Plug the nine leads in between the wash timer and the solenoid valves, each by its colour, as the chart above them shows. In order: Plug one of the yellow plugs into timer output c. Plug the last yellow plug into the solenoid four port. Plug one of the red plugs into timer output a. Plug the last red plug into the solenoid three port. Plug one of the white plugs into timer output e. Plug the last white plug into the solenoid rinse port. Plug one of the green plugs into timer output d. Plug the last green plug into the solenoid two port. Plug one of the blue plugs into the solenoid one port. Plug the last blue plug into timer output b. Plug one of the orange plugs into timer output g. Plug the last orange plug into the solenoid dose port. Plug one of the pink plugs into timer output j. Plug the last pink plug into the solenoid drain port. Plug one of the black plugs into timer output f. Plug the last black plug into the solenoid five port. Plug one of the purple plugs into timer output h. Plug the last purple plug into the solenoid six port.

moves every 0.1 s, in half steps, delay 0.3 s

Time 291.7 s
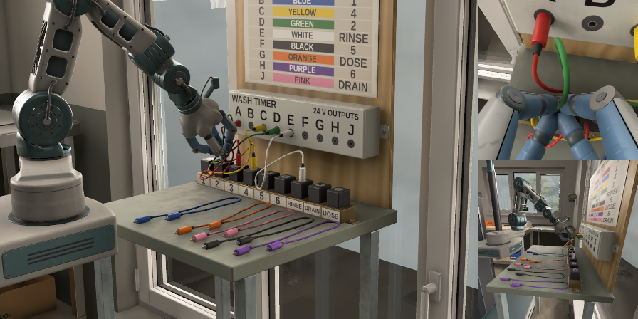C514 R487608728540576550522545414004t500487656i514500656m500510654r490500654e414510669

R501504501t500509495i484500490m500488492r512500492
R501508501t500498500i499500498m500503500r497500500
Rt500491502i508500501m500512503r488500503
Rt500490502i509500502m500513504r486500504
Rt500492501i510500502m500512503r488500503
Rt500498500m500506501r495500501
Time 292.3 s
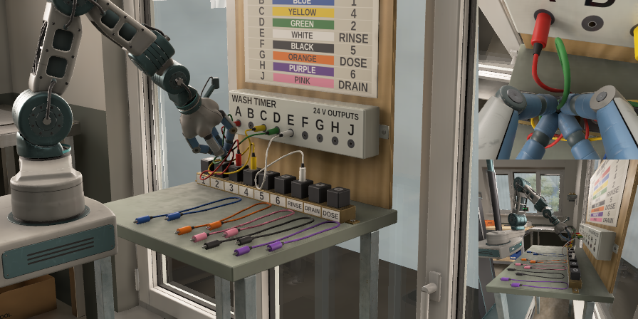C514 R487608728540576551522546414008t500485656i515500656m500512654r488500654e414511669

Ri506500501r499500500
Rm500501500r501500500
R499498499m500499500
R497494495
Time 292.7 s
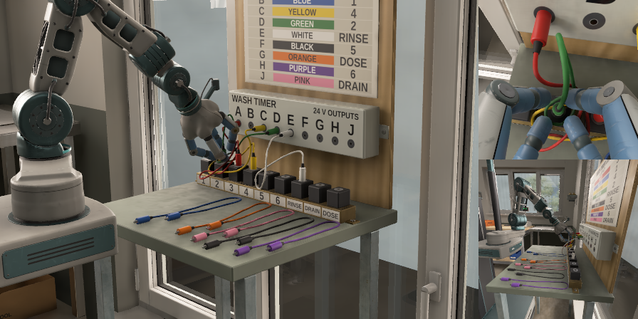C514 R487609728540576551522546414028t500476657i523500657m500523657r476500658e415511669

R492486490i501500501
R489478482497500503500i500500501
R480466466492500509500
R472462448485502516500i499500500
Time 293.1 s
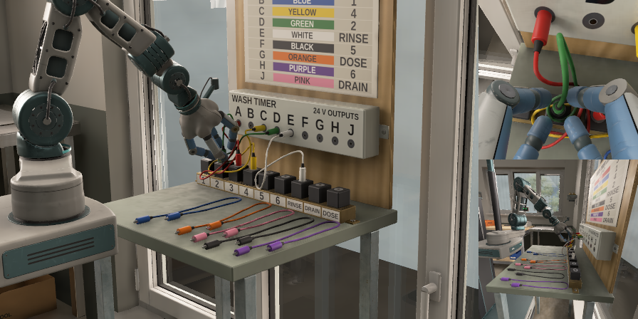C514 R486608727540576551522546414027t500477657i526500658m500523657r477500657e414510669

R465466423473504527500i499500500
R462476404461504540500i499500500
R460492392452506551500i498500499
R461506387446506554500
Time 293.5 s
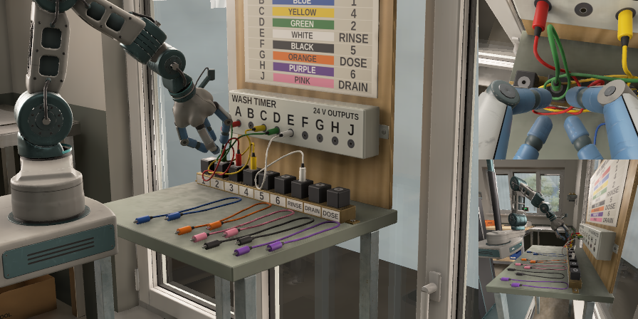C514 R480601716532585541516538409027t500477657i525500658m500523657r477500657e404508664

R461520387445506553500
R463530392445506553500
R463544397445506553500
R467554405445506550500
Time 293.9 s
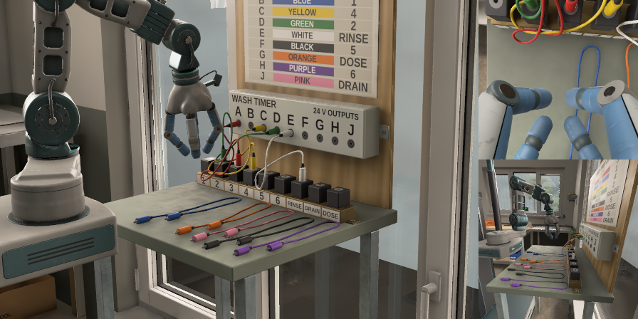C514 R472601695504599512505512401027t500477657i523500657m500523657r477500657e406508664

R472560421447506544500
R478560437452504538500
R486550458463502529500
R493536478477500520500
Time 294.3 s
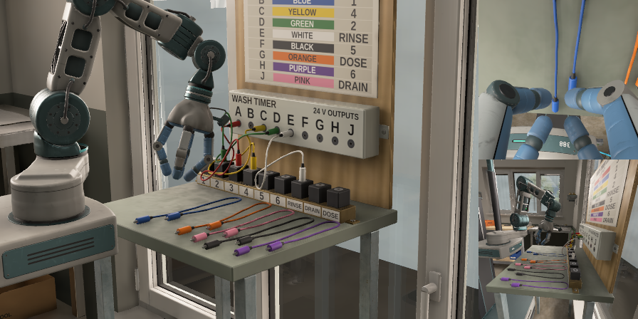C514 R464610673469592476503475403027t500477657i523500657m500523657r477500657e424511670

R495518490489500509500
hold
hold
hold
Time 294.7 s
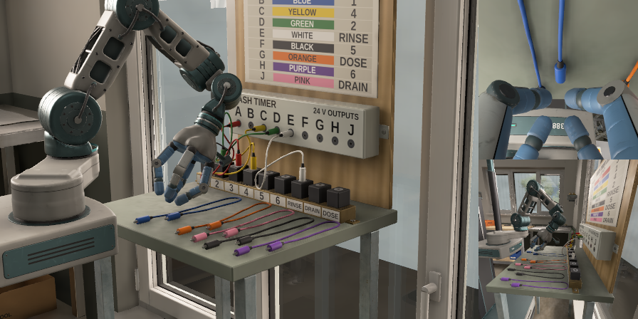C514 R461619665452577457508455411027t500477657i523500657m500523657r477500657e443519680

R501502499
R504508501495498503500
R507518504490498508500
R512528511487496515500
R512534511484496518500
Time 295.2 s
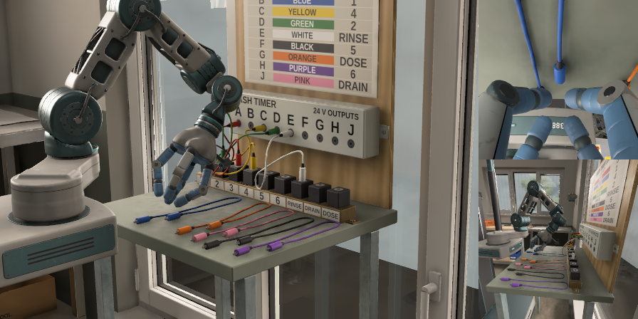C514 R461619665452577457508455411027t500477657i523500657m500523657r477500657e445520680

R510532507488498513500
R506526503495500506500
R501516501499500501500
R501512501
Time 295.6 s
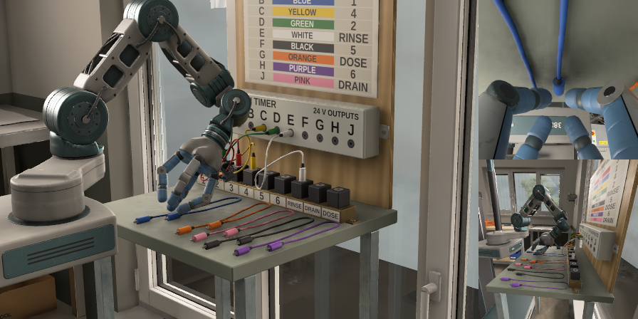C514 R463624666447567449514448416027t500477657i523500657m500523657r477500657e455528687

Ri502500501
Rt500497502
R501508499t500496502i504500502
Rt500495502
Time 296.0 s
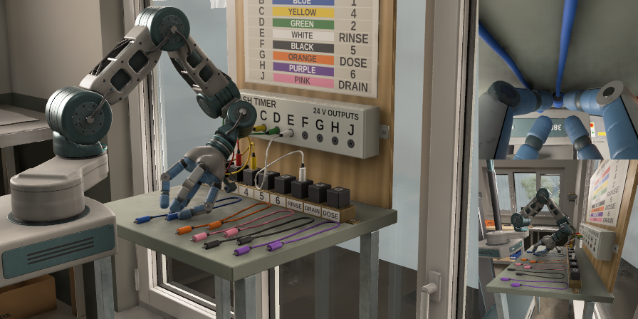C514 R463627667444564447516446417024t500480656i520500656m500523657r477500657e458532689

Ri505500503
Rt500496502i504500502m500495500r505500500
Rt500497501
Rm500495500r505500500
Rt500499500i499500500m500497498r503500498
Rt500505498i491500496m500490494r510500494
Rt500510495i484500492m500483490r517500490
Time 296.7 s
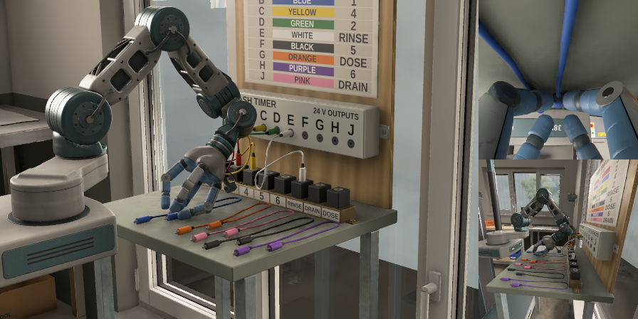C514 R463627667445564447516446417021t500480656i520500656m500520657r480500658e458532689

Rt500512495i481500490m500483490r518500490
Rt500511495i482500491m500488493r512500493
hold
hold
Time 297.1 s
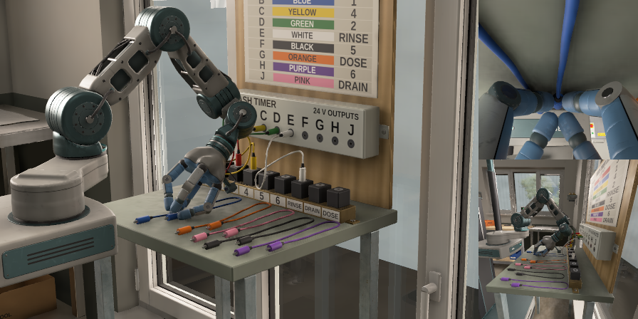C514 R464627667445564447516446417010t500481655i518500655m500511653r489500653e458532689

R501502499
R501496499
R501486499503498500500
R500474500507494501500t500508497i486500493m500492496r508500496
R501462501517486502500t500504498i492500496m500499499r502500499
R506454505527480503500t500502499i495500497m500501500r499500500
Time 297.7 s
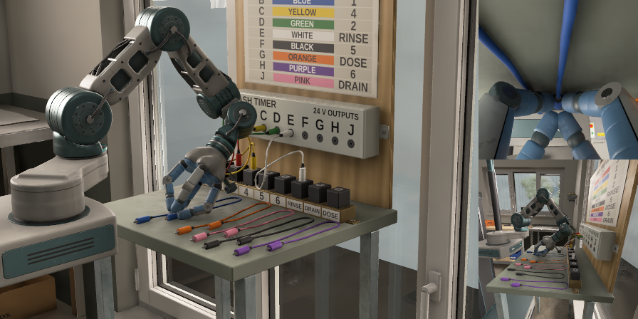C514 R464627667445564447516446417009t500482655i518500655m500510652r490500652e458531689

R509448511537470504500t500504499i493500497m500499500r501500500
R514446515544460505500t500506498i490500496m500496498r504500498
R517446523548454503500t500508496i488500494m500493496r507500496
R521450527550450502500t500509496i486500493m500491496r509500495
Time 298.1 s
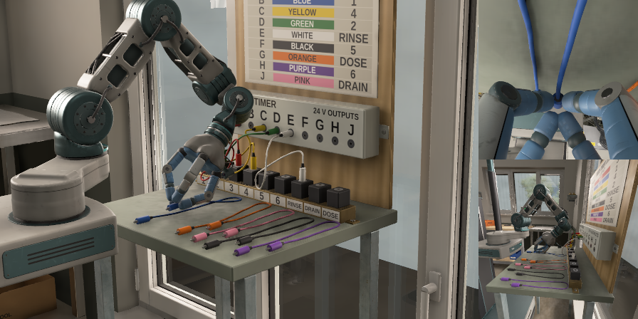C514 R464620667449570450524456413012t500481656i519500656m500511653r489500653e453524685

R523452534548446497500t500510495i484500491m500490494r510500494
R526454540545444495500t500511494i482500490m500488493r512500493
R528456544542442492500m500489493
R529458545541440491500
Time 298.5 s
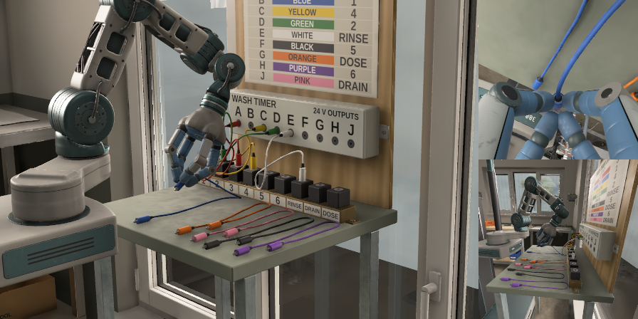C514 R468609672462584462553487416010t500481656i518500656m500510653r490500653e440514676

R528462547538440488500t500510495
R529466548535438485500e461494481
R530472551532438483500
R528474552529436480500
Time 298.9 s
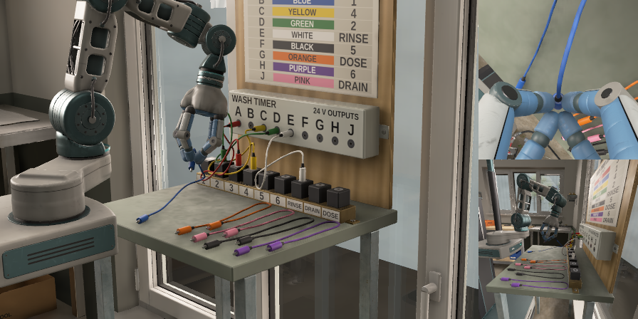C514 R474600682479595478584505445008t500482655i518500655m500510653r490500653e429509668

R528476552526436477500
R528478552524436473500
R525480552521438471500
R524482554518438468500
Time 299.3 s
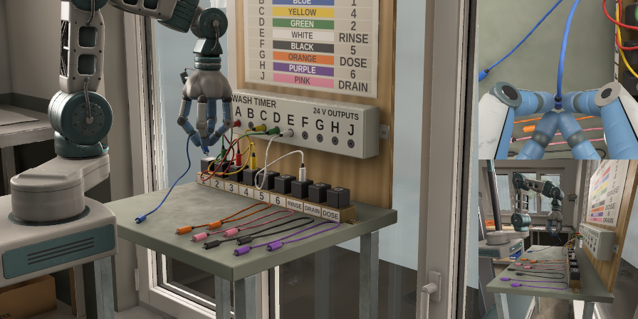C514 R482593694500600498600500496008t500482655i518500655m500509652r490500653e420508663

R523488553514438464500
R521492551511438461500
R518494549508440459500
R518496549506442457500
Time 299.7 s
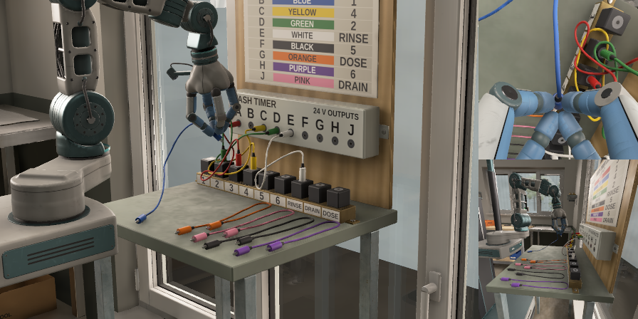C514 R487590705516598514592480534008t500482655i518500655m500509652r490500653e416508661

R515500546503444455500
R512502543500446452500
R509506541497448449500
R508512536496452448500
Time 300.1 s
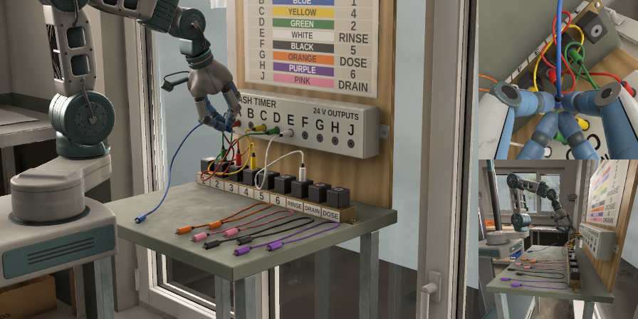C514 R492588716534589531559455567008t500482655i518500655m500509652r490500653e412508658

R509514532495460452500
R510512528495470461500
R513510522494480473500
R514508518498490485500
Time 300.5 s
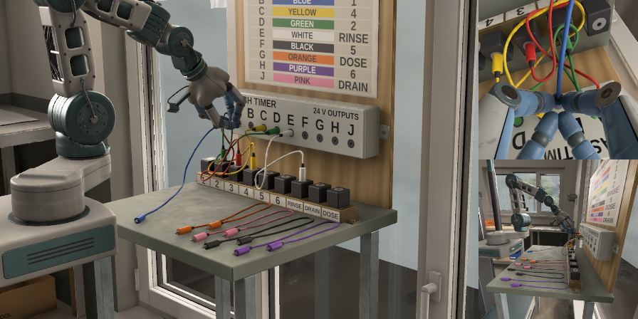C514 R494589725549574546511443581008t500482655i518500655m500509652r490500653e411508657

R511506512498496493500t500506497i488500494m500495497r506500497
R507504507t500503499i494500497m500500501r500500501
R504502504
Rm500499500
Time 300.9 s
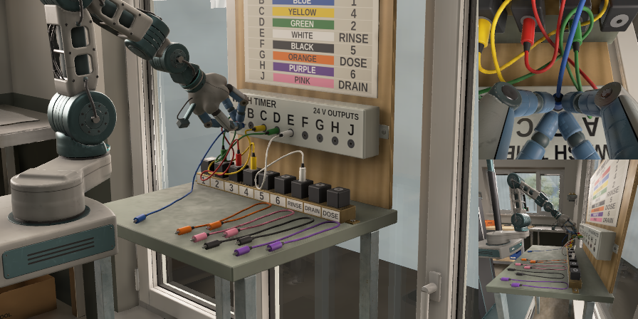C514 R497591731556565552486446583008t500482655i518500655m500509652r490500653e414508659

Ri493500497r503500498
hold
hold
Rt500507497i489500495m500494497r506500497
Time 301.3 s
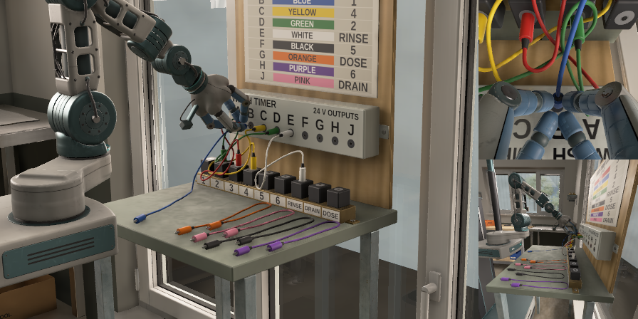C514 R498591732556564552485446583012t500481656i519500656m500511654r488500655e416508660

R504500501i488500495m500493496
R507500504t500507497
R509502505r506500497
R507502504
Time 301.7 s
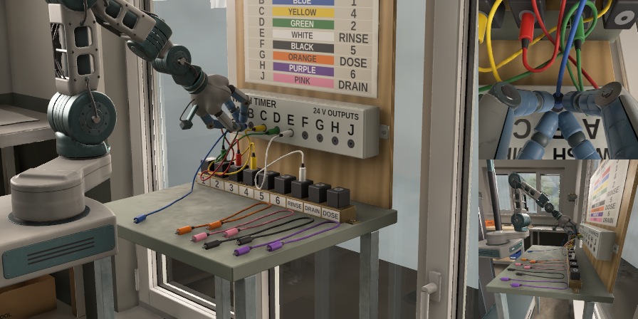C514 R498591732556564552485446583010t500481656i519500656m500511654r489500654e416508660

R506500503
R504500504
hold
R503500503t500505498i491500496m500492496r508500496
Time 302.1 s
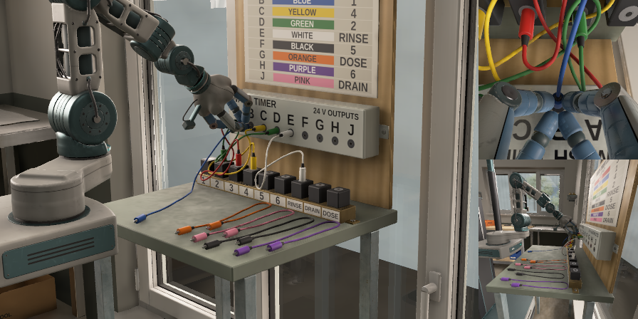C514 R500591733556565552485446583010t500481656i518500656m500510654r490500654e417508661

Rt500506498i490500495m500489494r511500494
R501500501t500497504i504500504m500505504r494500504
Rt500494503i505500503m500504502r496500502
Rt500504498i491500496m500490495r510500495
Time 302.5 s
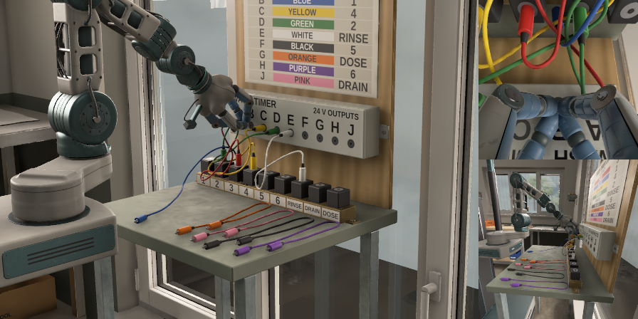C514 R500591733556564552485446583004t500487653i511500653m500510654r490500654e418508662

Rt500501500i499500500m500499500r501500500
Rt500508497i490500495m500489495r510500495
Rt500513493i481500488m500480487r520500487
Rt500496502i504500502m500503502r496500502
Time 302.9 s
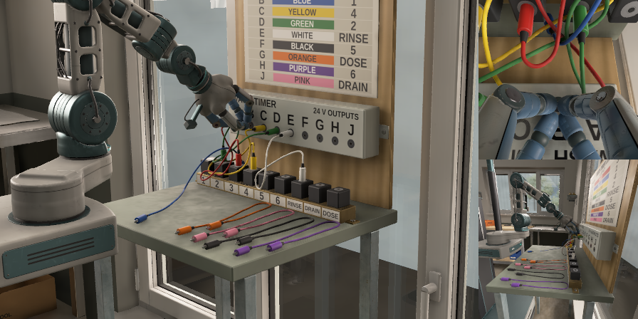C514 R500591734556564552485446583006t500486655i511500654m500511655r490500654e418508662

Rt500496503i506500503m500505503r494500503
hold
Rt500499501i504500502
Ri503500502
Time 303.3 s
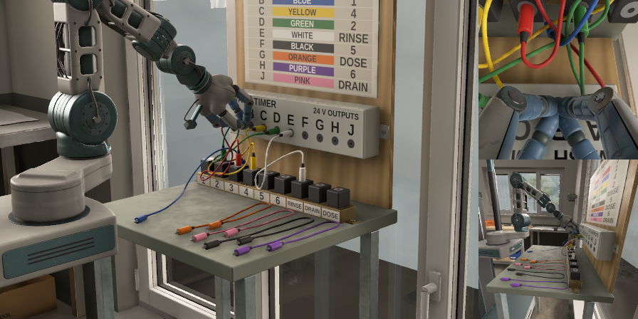C514 R500591733556564552485446583007t500486656i512500655m500512656r489500655e418508662

Rm500501500
hold
hold
hold
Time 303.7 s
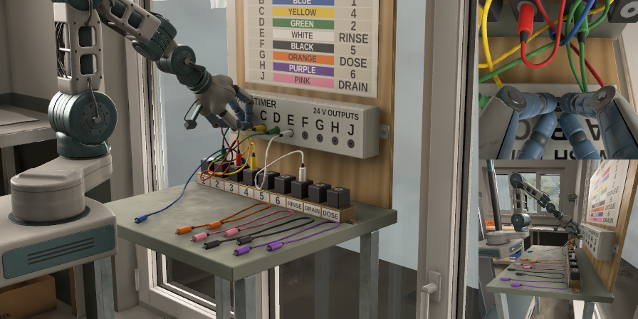C514 R500591734556564552485446583011t500484658i516500658m500515658r485500657e418508662

hold
hold
hold
hold
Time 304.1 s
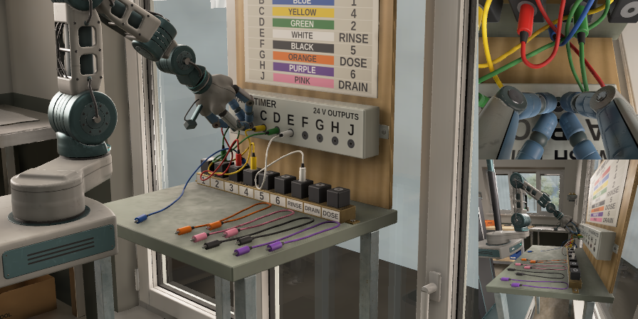C514 R500591733556564552485446583012t500484658i517500658m500516658r485500657e418508662

hold
Ri500500499
hold
Ri499500499
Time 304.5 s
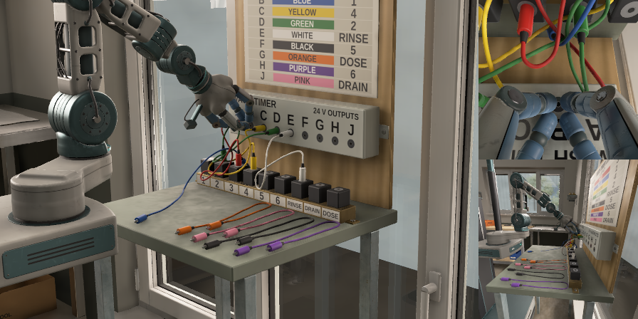C514 R500591733556564552485446583012t500484658i517500658m500516658r485500657e418508662

hold
hold
Ri500500501
hold
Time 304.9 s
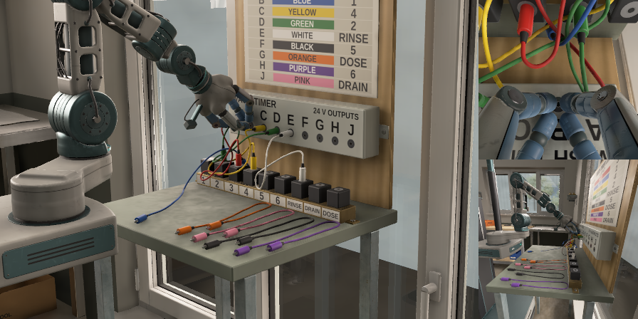C514 R500591733556564552485446583012t500484658i516500657m500516658r485500657e418508662

hold
hold
hold
Ri501500500
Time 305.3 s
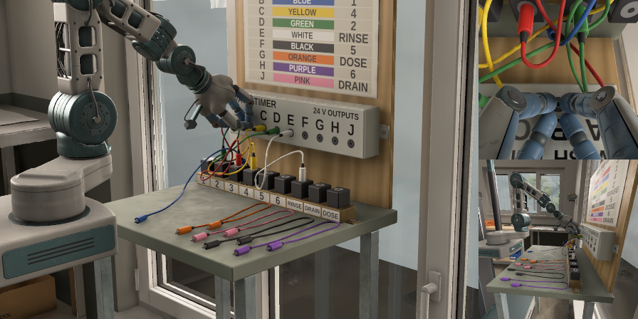C514 R500591733556564552485446583012t500484658i515500658m500516658r485500657e418508662

Rt500495500i505500500m500505500r495500500
R496498496t500488500i515500500m500512500r488500500
R490494491i516500500
R478492480496502504500i514500499r492500500
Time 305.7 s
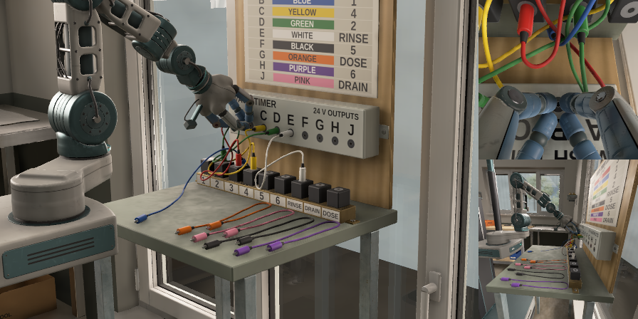C514 R500591733556564552485446583012t500484658i516500658m500516658r485500657e418508662

R467490473493502510500i509500499
R456494471487504518500
R447498472479508527500i501500500
R445504472475510534500i499500501
